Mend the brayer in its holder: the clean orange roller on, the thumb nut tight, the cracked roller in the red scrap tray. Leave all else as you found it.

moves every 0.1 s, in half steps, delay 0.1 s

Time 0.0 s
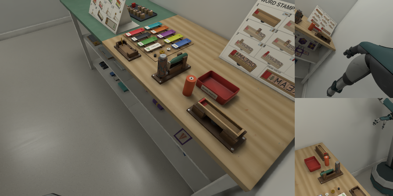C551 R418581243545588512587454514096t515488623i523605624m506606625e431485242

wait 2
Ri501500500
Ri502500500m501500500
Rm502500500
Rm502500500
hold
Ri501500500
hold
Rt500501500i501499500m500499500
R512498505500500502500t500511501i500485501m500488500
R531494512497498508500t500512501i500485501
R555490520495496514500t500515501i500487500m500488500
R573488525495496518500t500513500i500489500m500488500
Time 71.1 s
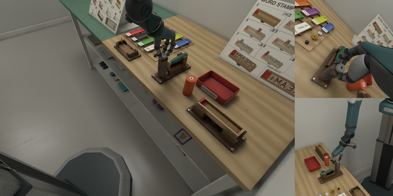C551 R515592383500600500583500555024t506527624i532562625m512570625e476453352

Rt514499500i489507500m488494500
Rt511502500i490504500m491493500
Rt505507500i494498500m497493500
Rt500514498i497492499m502491499
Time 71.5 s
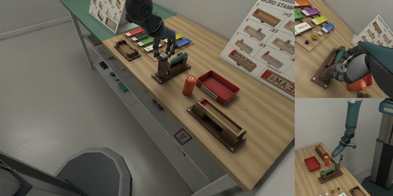C551 R515592383500600500583500555029t520524624i521570625m499566625e476453352

Rt498517497i499488499m504490498
Rt494512497i500490498m503494498
Ri501490498m503496498
Rt494512496i502490497m503497498
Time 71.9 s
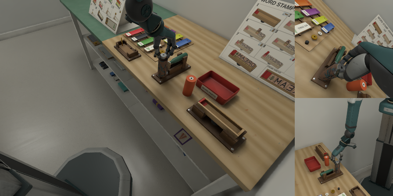C551 R515592383500600500583500555018t520530624i519566626m501560625e475453352

Rt494513496i503490498m504497498
Rt494514496i503489498m505497498
Rt495515496i503489498m505496498
Rt496515496i502489497m505495497
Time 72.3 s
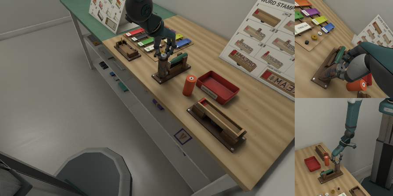C551 R515592383500600500583500555020t515529624i523564626m505564626e476453352

Rt497516496i501489497
Ri500489497
Rt498499500i503499500m502502500
Rt498496500i504502500m501505500
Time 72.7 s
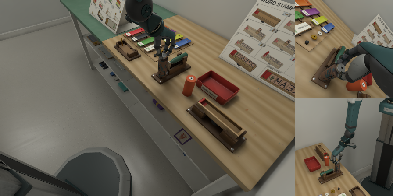C551 R515592383500600500583500555018t508530624i529560625m512566625e476453352

Rt499495500i504503500m500505500
Rt502496500i500505500m496503500
Rt508497500i494507500m491499500
Rt514499500i489508500m488495500
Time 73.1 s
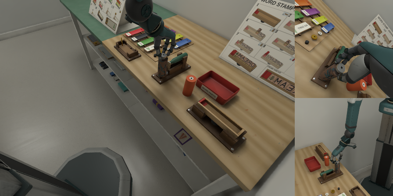C551 R515592383500600500583500555027t508525624i532563625m510571626e476453352

Rt514500500i489506500m490494500
Rt508504500i492501500m495493500
Rt501511498i496494499m500492498
Rt498516497i498489499m503490498
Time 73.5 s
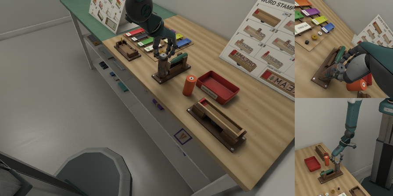C551 R515592383500600500583500555028t522525624i520570625m499565626e476453352

Rt494514497i500489498m504493498
hold
Rt494512497i502490498m503496498
Rt495513497i502490498m503496498
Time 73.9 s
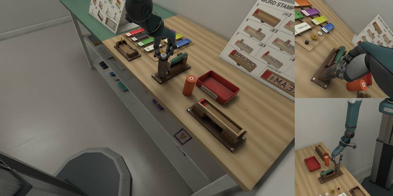C551 R515592383500600500583500555019t519529624i519566625m502561625e476453352

Rt495514496i503490498m504496498
Rt495515496i503490498m505496498
Ri503489497m505495497
Rt497516496i502489497m504495497
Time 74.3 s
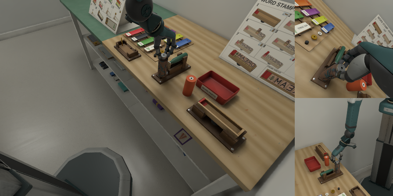C551 R515592383500600500583500555020t514529624i523564626m506564626e476453352

Rt498516496i500489497
Rt497500500i503498500m502501500
Rt498497500i504501500m502503500
Rt499495500i505503500m501505500
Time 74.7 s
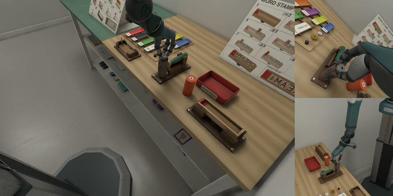C551 R515592383500600500583500555018t507530624i529559625m512567626e476453352

Rt501496500i502504500m498504500
Rt506496500i497507500m493501500
Rt512498500i491508500m489497500
Rt514499500i488507500m488494500
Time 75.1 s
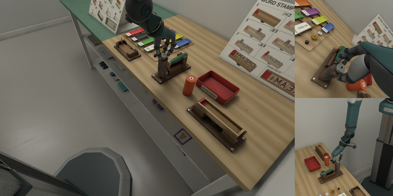C551 R515592383500600500583500555027t508525624i532564625m510571626e476453352

Rt510502500i491503500m492493500
Rt504508499i495497500m498492499
Rt499515498i498491499m503491498
Rt498517496i499489498m504491497
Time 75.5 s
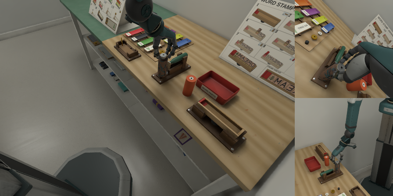C551 R515592383500600500583500555025t521526624i520569625m499564626e476453352

Rt495512497i500490498m503495498
Rt495512497m503496498
Rt494512496i502490498m504496498
Rt494513496i503490498m504497498
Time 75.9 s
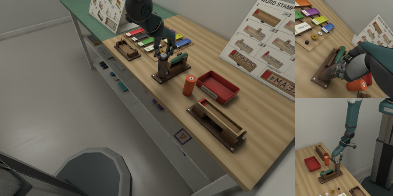C551 R515592383500600500583500555019t519530624i519566625m502561625e475453352

Rt494514496i503489498m504496498
Rt495515496i502489498m505496498
Rt496516496i502488497m505495497
Rt497516496
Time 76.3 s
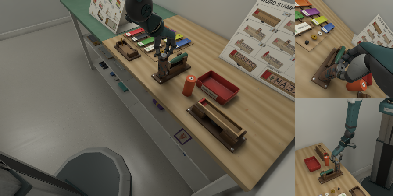C551 R515592383500600500583500555020t513529624i525563626m507565626e476453352

Rt498517496i500489497m501494498
Rt498499500i503499500m501502500
Rt498496500i504502500m501505500
Rt500495500i503504500m500505499
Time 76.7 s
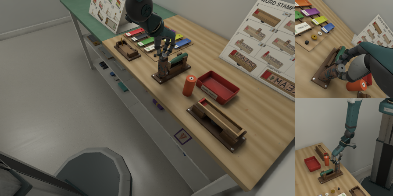C551 R515592383500600500583500555018t506530624i530559625m512567626e476453352

Rt504495500i499506500m495502500
Rt510497500i493508500m490498500
Rt514499500i489508500m487494500
Rt512502500i490505500m491493500
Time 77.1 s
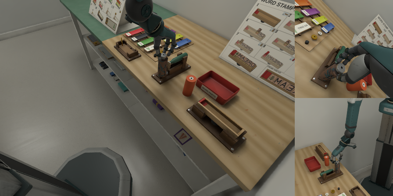C551 R515592383500600500583500555029t510524624i530565625m508571625e476453352

Rt506506500i493499500m496493500
Rt501512498i497493499m502492499
Rt498516497i498489499m504491498
Rt494513497i500490498
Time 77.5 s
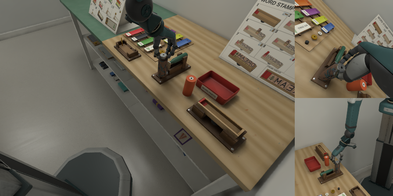C551 R515592383500600500583500555021t521529624i519568625m500562625e476453352

Ri501490498m503496498
hold
Rt495513496i502490498m504496498
Rt495514496i503490498m504496498
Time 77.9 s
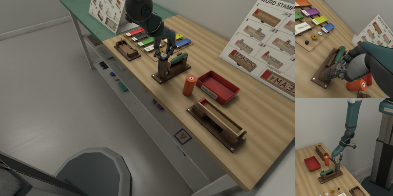C551 R515592383500600500583500555019t518530625i520565625m503562626e476453352

Rt494514496i503489498m505496498
Rt495515495i503489497m504496497
Rt496516496i501489497m504495497
Ri500489497
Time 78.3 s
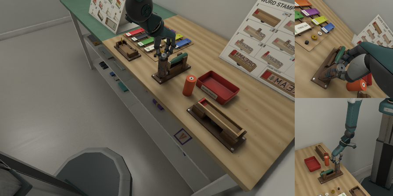C551 R515592383500600500583500555019t510530624i526562625m509566626e476453352

Rt498499500i503499500m502501500
Rt499496500i504502500m501504500
Rt499495500i505503500m500505500
Rt502496500i501504500m497503500
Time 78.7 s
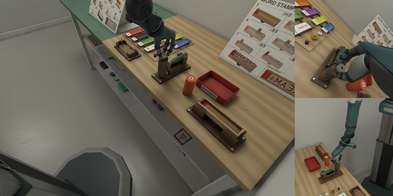C551 R515592383500600500583500555020t507529624i530560625m512568626e476453352

Rt507496500i496507500m492500500
Rt513498500i490508500m488496500
Rt514500500i489507500m489494500
Rt509503500i491502500m494493499
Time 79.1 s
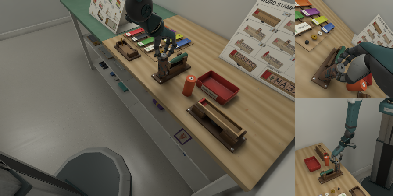C551 R515592383500600500583500555029t513524624i528567625m505570626e476453352

Rt503510499i495495500m500492499
Rt498516497i498490499m503491498
Rt497516497i499489499m504491498
Rt494512497i500490498m503495499
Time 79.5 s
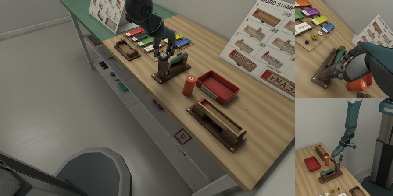C551 R515592383500600500583500555019t521530624i519567626m501561625e475453352

Ri501490497m503496498
Rt494513496i503490497m503496498
Rt494514496i504489497m504496497
Rt494515496i504489498m505496498
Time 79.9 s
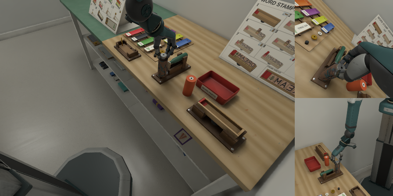C551 R515592383500600500583500555020t518529625i520566625m503562626e476453352

Rt495515496i503488498m505496498
Rt496516496i501489498m504495498
Ri500489497
Rt500516496m501494497
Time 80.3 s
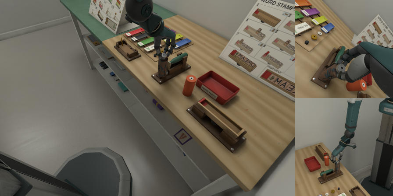C551 R515592383500600500583500555019t510529624i527561626m510566626e476453352

Rt499498500i504501500m502503499
Rt499495500i505503500m501505499
Rt501494500i504505500m499504500
Rt505495500i498506500m494502500
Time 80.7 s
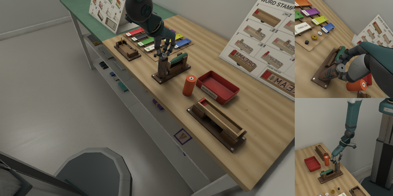C551 R515592383500600500583500555021t506529624i531560625m513569625e476453352

Rt511497500i492508500m489498500
Rt514499500i488508500m488494500
Rt512502500i490504500m491493500
Rt505507500i494498500m497493500
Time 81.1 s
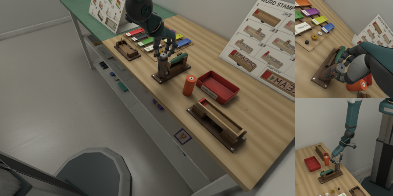C551 R515592383500600500583500555030t516524624i525569625m502569625e476453352

Rt500514498i497491499m502491498
Rt497517497i499488499m504490498
Rt494512497i500490498m504494498
Ri501490498
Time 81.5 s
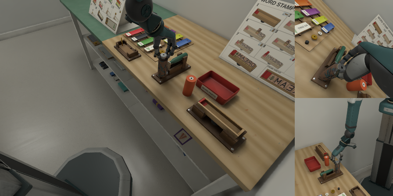C551 R515592383500600500583500555018t520530624i518566626m501561625e475453352

Rt494512496i502490497m503496498
Rt494513496i503490497m504497498
Rt494514496i503490498m505497498
Rt495515496i503489498m505496498
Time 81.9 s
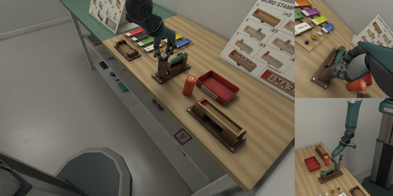C551 R515592383500600500583500555020t517529624i521565625m504562626e476453352

Rt496516496i502489498m504495498
Rt497516496i501489497m503495497
Ri500489497
Rt498500500i503499500m502502500
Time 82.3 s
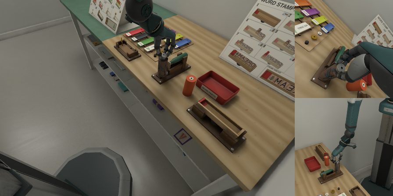C551 R515592383500600500583500555019t509529624i527561626m510566626e476453352

Rt498496500i504502500m501504500
Rt499495500i504503500m500505500
Rt502496500i500505500m496503500
Rt508497500i494507500m491499500
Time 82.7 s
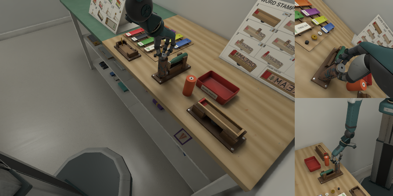C551 R515592383500600500583500555024t507527624i532561625m512570625e476453352

Rt513499500i489508500m488495500
Rt514500500i489506500m490494500
Rt508504500i493501500m495493500
Rt502511498i496494499m501492498
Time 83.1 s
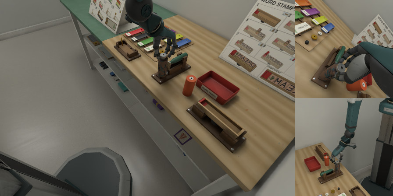C551 R515592383500600500583500555029t520524624i521570625m499566626e476453352

Rt498516497i498489499m504490498
Rt494513497i499489498m504493498
Ri501490498m503495499
Rt494512497m503496498
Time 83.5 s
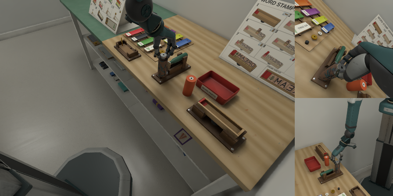C551 R515592383500600500583500555019t521530624i518566626m502561625e476453352

Rt494513497i503490498m503496498
Rt494514496i503490497m504496497
Rt495515496i503490498m504496498
Rt496516495i502489497m505495497
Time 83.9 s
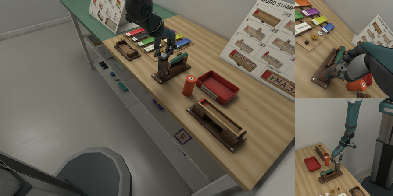C551 R515592383500600500583500555020t515529625i522564626m505564626e476453352

Rt497516496i501489498m504494497
Rm502494497
Rt498500500i503499500m502501500
Rt500497500i504502500m501503500
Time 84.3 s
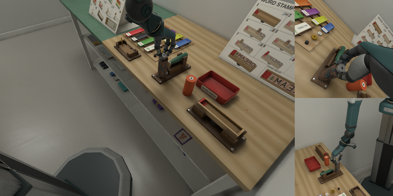C551 R515592383500600500583500555017t506531624i527559625m512566625e476453352

Rt500495501i506503500m501505500
Rt502495500i503504500m498504499
Rt506496500i497506500m493501500
Rt512497500i491508500m489497500
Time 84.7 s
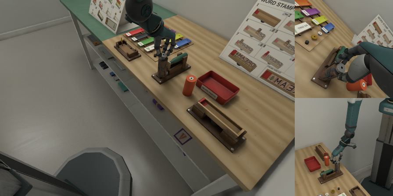C551 R515592383500600500583500555026t507525624i533563625m512571625e476453352

Rt514500500i488507500m488494500
Rt510503500i491503500m492493500
Rt504509499i495497499m498492499
Rt499515497i498491498m503491498
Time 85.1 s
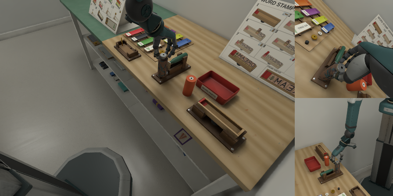C551 R515592383500600500583500555028t520525624i521570625m499566625e476453352

Rt498516496i499489498m504491497
Rt494512497i500490498m503495498
Rm503496498
Rt494512497i502490498m503496499
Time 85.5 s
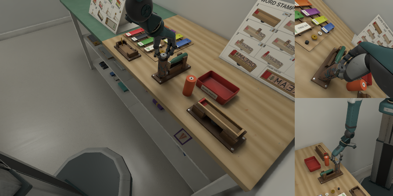C551 R515592383500600500583500555018t520530624i519566625m501561625e475453352

Rt495513496i503490498m504496498
Rt495514496i503489498m505496498
Rt495515496i503489498m505496498
Rt496516496i502489498m505495498
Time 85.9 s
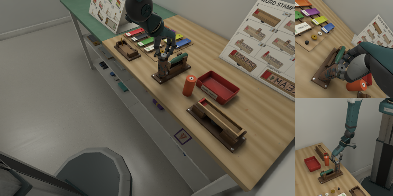C551 R515592383500600500583500555020t513529624i524563625m507565626e475453352

Ri501489498
Rt500517496
Rt500498500i503501500m501502499
Rt500495500i505504500m501504499
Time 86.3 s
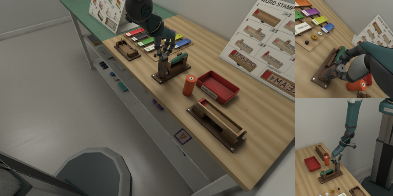C551 R515592383500600500583500555016t505531624i529558625m512567626e475453352

Ri504505500m499504499
Rt505495500i499506500m495502500
Rt510497500i493508500m490498500
Rt514498500i489508500m488495500
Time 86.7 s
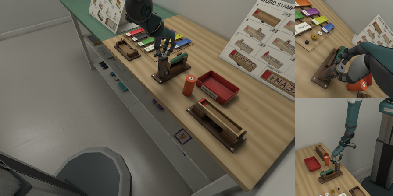C551 R515592383500600500583500555026t507526624i532563625m511571625e475453352

Rt512501500i490505500m491494500
Rt507505500i493499500m496493500
Rt501512499i496493499m501491499
Rt498517497i498489498m504490498
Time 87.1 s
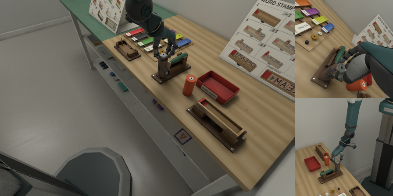C551 R515592383500600500583500555027t521525624i520570625m499565625e476453352

Rt494513497i500490498m504494498
Ri501490498
Rt494512497i502490498m503496498
Rt495513496i502490498m503496498
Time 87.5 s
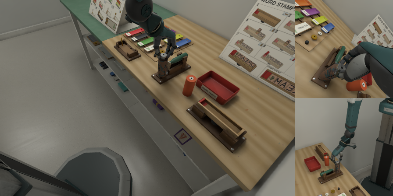C551 R515592383500600500583500555019t519530624i519566625m502562626e476453352

Rt495514496i503490498m504496498
Rt496515496i503490498m504496497
Rt496515496i503489498m505495497
Rt498516496i501489498m504494497
